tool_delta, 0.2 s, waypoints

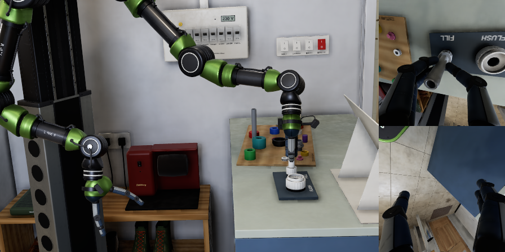R -250 666 1459, 55 83 -4, 78 -50 38, 126, tips 0 -75 146, 12 74 147, -12 74 147. L 304 532 1570, 4 97 24, -19 24 -95, 12, tips 0 15 145, 12 -14 147, -12 -14 147. Base. Camera 1500, -1 26 97, 100 5 0

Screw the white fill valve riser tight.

R500500500500500501500t500500500i500500500m500500500 L498499500500518571488t500487495i500511495m500512495 B500500500
